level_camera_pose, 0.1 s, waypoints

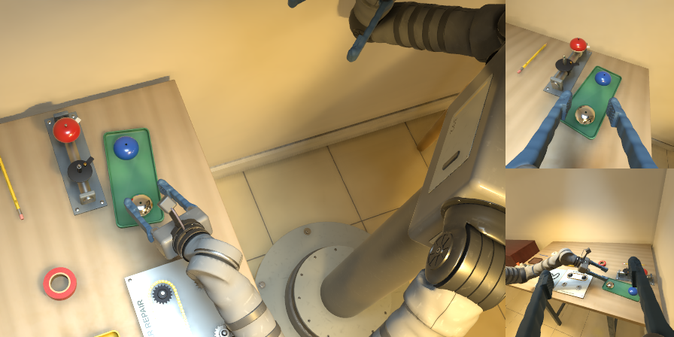R 277 924 676, -68 25 -69, -71 0 70, 124. L 5 1260 475, -47 57 67, 82 0 58, 59. Camera 1369, 15 91 40, 99 -17 0
R569731419432525431429500570124 L501815369453557567582500558059

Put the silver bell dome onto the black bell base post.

L499820371453557567581499558059
